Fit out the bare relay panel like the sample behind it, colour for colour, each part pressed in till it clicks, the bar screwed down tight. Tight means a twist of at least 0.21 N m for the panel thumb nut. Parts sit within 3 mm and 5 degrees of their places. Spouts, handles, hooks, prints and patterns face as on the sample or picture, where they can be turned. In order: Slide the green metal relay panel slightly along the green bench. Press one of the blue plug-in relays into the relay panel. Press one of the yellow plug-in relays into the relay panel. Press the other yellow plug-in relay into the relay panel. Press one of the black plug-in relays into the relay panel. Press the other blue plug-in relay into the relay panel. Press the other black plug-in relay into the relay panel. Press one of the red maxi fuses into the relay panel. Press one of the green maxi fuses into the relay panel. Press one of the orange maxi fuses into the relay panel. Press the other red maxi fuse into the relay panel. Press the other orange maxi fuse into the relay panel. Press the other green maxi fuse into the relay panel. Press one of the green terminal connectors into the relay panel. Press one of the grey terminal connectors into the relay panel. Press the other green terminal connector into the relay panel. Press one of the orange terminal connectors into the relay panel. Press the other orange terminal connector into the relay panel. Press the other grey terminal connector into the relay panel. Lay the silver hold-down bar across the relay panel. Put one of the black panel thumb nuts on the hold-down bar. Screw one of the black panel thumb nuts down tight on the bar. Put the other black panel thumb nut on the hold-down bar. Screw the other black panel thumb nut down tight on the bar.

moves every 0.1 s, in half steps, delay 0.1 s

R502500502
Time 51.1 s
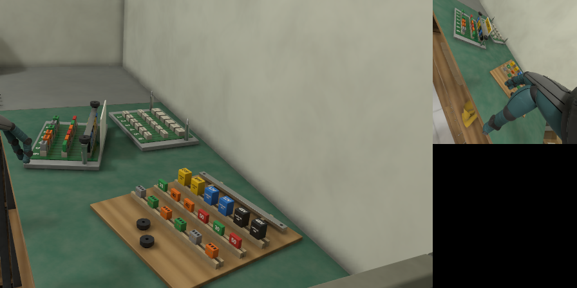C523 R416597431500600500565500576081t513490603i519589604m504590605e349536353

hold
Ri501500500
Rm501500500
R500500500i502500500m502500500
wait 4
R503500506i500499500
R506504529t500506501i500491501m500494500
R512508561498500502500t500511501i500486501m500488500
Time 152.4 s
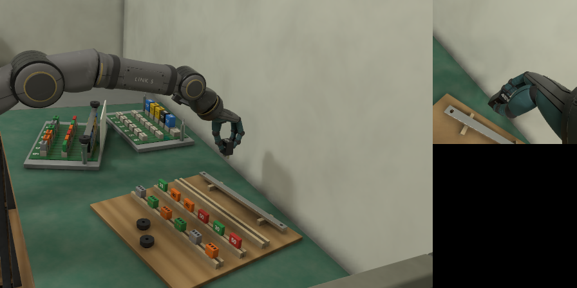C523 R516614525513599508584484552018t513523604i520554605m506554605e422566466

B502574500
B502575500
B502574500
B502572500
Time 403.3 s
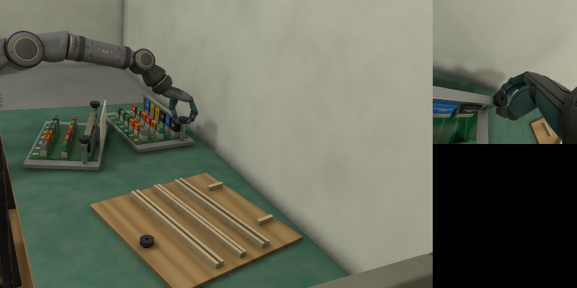C523 R489626585514599508599486499021t506522603i521556605m505555604e388575540

R498496498487412496500t501499500i500502500m500502500
R496498501484382493500t501498500i500502500m500502500
R498496502484376489500t501494500i500506500m500506500
R502490500490410490500t503493500i500507500m500508500
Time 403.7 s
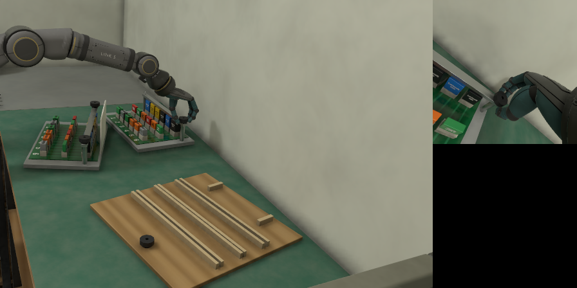C523 R488625585513599506583486554028t507519604i521560605m505559605e394571529

R501492496497452494500t505495501i499506500m500508500
R501496496i499502500m500504500
Rm500501500
R502500498500500500500t502500500m500499500
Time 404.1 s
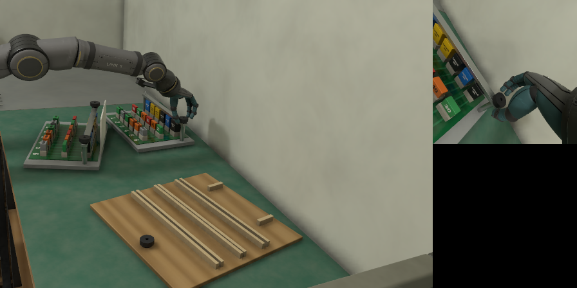C523 R489624585514599508569485571039t511514604i520565605m505566605e397575525

Rt502501500i500499500m500498500
Rt501506499i500498500
Rt501501500i500499500
R502498500t500504500i500496500m500496500
Rt500503500i500496500
Ri500496500m500496500
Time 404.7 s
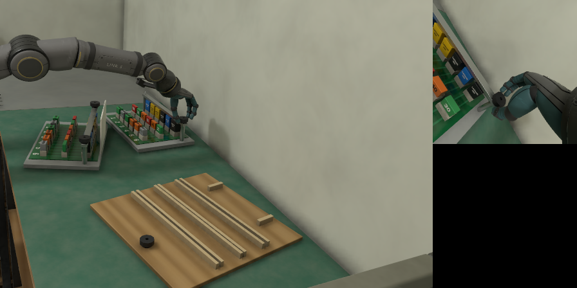C523 R489624585514599508569485571032t513518604i520562605m505562605e397575525

Rt500504500i500496500m500496500
Rt500498500i500496500m500496500
Ri500498500m500496500
Rt500498500i500501500m500496500
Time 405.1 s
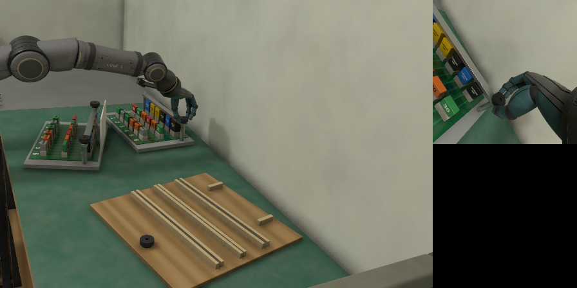C523 R489624585514599508569485571027t513518604i520558605m505557605e397575525

Rm500496500
Rt501507499i499496499m500498499
Rt501516496i499491498m500494497
Rt502523493i499488497m499491496
Rt502518495i499491498m499492497
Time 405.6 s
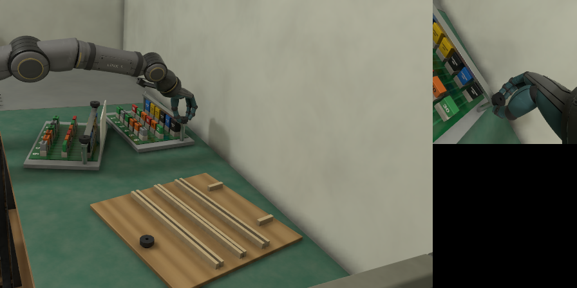C523 R489624585514599508569485571022t512521604i520557605m505555604e397575525

R500500498500508500500i499490498m499491497
R500502498502522502500t503519494i498489497m500490496
R500504498505536503500t503520494i498488497
R498508500507544505500t504521494i498487497m500489496
R500508498507546505500
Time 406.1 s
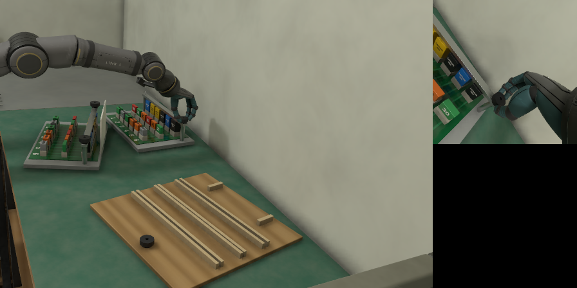C523 R489625585514599507578485561021t510522603i521557605m505555604e395571527

R500508500507546503500
R500506502507546503500t508520494i497486496m500492497
R498504502507546503500
R498504502507546503500
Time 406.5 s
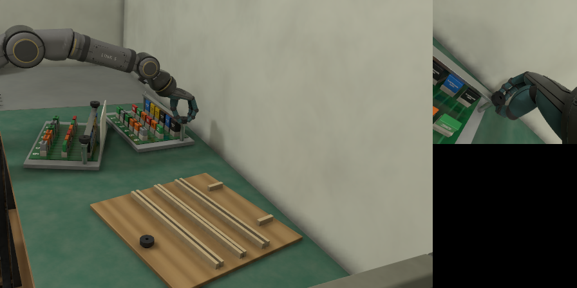C523 R489625584514599508591484537017t508524603i521556606m505552604e391569533

R499504504507546503500t511519494
R499504504505542503500
R501504504505532503500
R501504504502524502500t513519494
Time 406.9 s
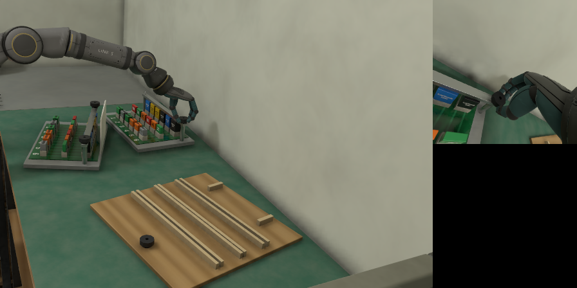C523 R489625584514599508598485513018t507524603i521556606m505552604e389572538

R501504504502518502500
R501504504502516502500t515520493i497487495
R501504504502516502500
R499504504502512500500
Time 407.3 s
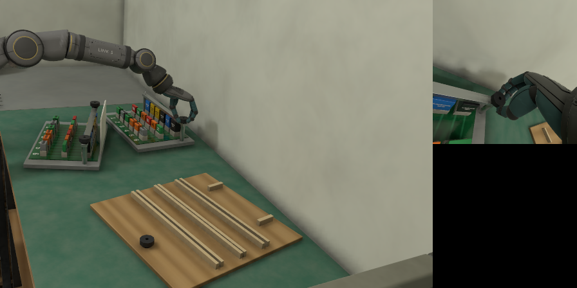C523 R489625584513599507599486502017t507524603i520555605m505551604e389575539

R500502508502508500500t515520493m500497499
Rm500500501
R500502510
hold
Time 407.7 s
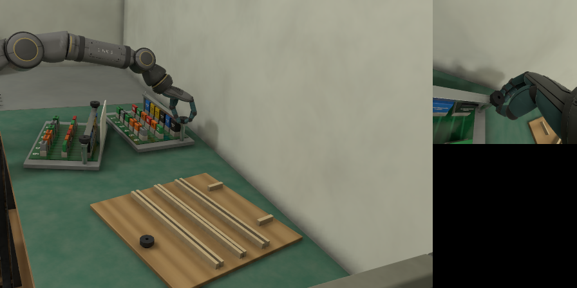C523 R489625583513599507599487497014t508525603i519555605m505547603e389576540

Rt515520493
hold
R500500510502498500500t508510498i499493498
R500498510502496500500t499500500i500499500
R500498508498470498500t500499500i500501500m500501500
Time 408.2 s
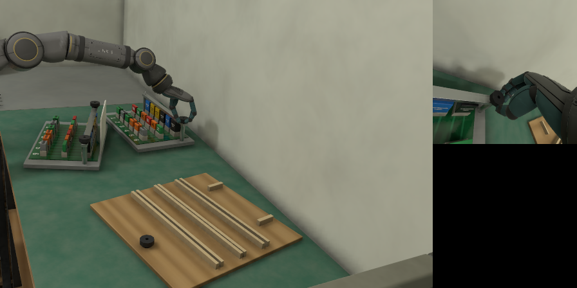C523 R489625583514599507599487497014t508524603i519555605m505548603e389575540

R498500509491430496500t501499500i500502500m500502500
R496500509486392492500t502498500i500502500m500503500
R496498511484372491500t501498500i500502500m500504501
R498492509488388490500t502492501i500507500m501516502
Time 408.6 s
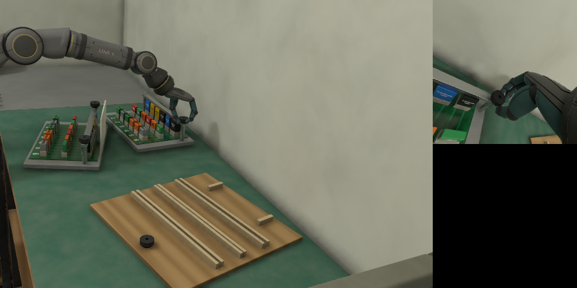C523 R489626583512599506592486537019t508522603i519560605m504548602e393570530

R498490509495430493500t503493501i501508500m501520503
R497492507499468496500t504494501i501507500m502521502
Ri501501499m501510500
Ri501497500m501500500
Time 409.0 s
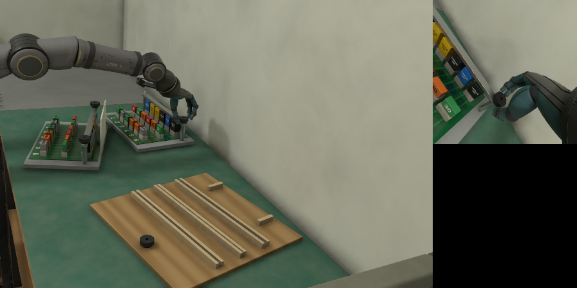C523 R488625585514599507569485571040t511515604i520568606m506568605e397575525

R500498500500500500500i500497500m500495500
R500498500t501501500i500497500
R502498500t501503500i500499500m499500500
Rt501510499i500496500m499498500
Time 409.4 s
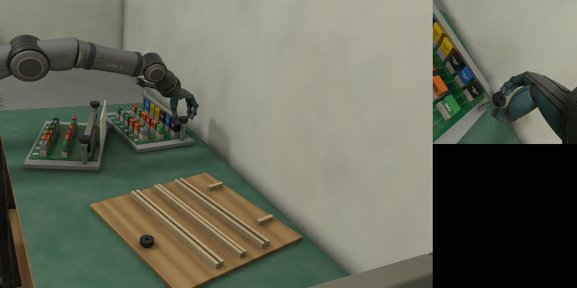C523 R489624585514599507569485571038t512515604i520564605m506565605e397575525

R502498498t500503500i500499500
Rt500498500m500498500
Rt500500501i500498500m500498500
Rt500503500i500495500m500496500
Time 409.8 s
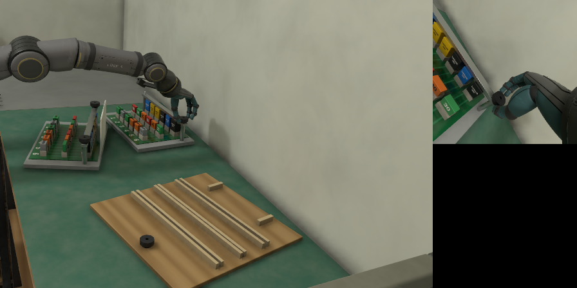C523 R489624585513599507569485571033t513518604i520563605m505564605e397575525

Rm500496500
Rt500505500i500501500m500496500
Rt500502500i500501500m500496500
Rt500499500m500496500
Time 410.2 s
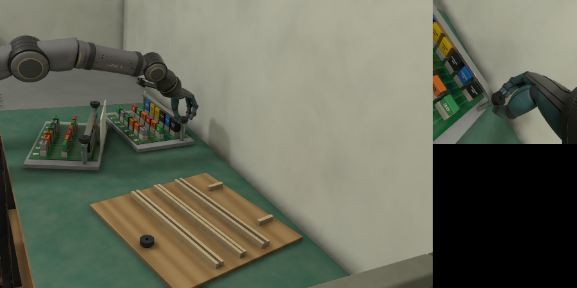C523 R489624585513599507569485571027t513521605i520561606m505559605e397575525

Rm500496500
Rt500504499i500497500m500499500
Rt501511498i499495499m500497499
Rt501512497i499494499m500496498
R500500500500502500500t501511497m500495498
R500502500502514502500t502513497i499493499m500494498
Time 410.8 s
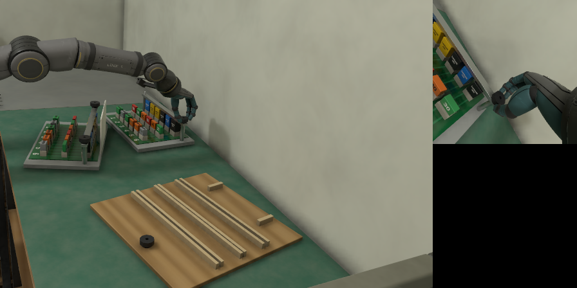C523 R489624585513599507569485571023t512523604i520560605m505557605e397575525

R500504500504530501500t502515496i499492498m500494498
R500506500507540503500i499492498
R498506502507546503500t503517495i499490498m500494498
R500506502507546503500t504519494i499489498m500493498
